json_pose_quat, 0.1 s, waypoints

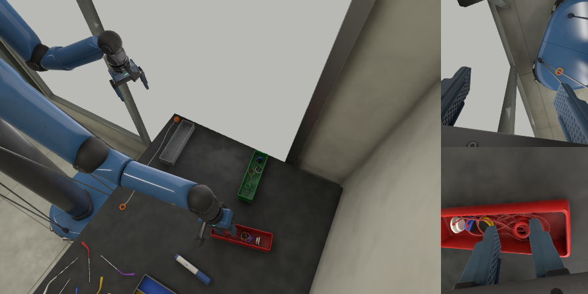R 460 -635 850, 23 -27 -93, -69 63 -35, 34. L 383 -12 948, 5 -5 -100, -99 -9 -5, 94. Camera 340 -829 1750, 24 46 -86, 88 -47 -1
{"right": {"position": [0.460, -0.635, 0.850], "rotation": [0.054, -0.392, 0.902, -0.173], "gripper": 0.034}, "left": {"position": [0.383, -0.012, 0.948], "rotation": [0.001, -0.737, 0.675, -0.035], "gripper": 0.094}}

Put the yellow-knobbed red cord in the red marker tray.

{"right": {"position": [0.451, -0.630, 0.908], "rotation": [0.054, -0.394, 0.901, -0.175], "gripper": 0.050}, "left": {"position": [0.383, -0.011, 0.949]}}
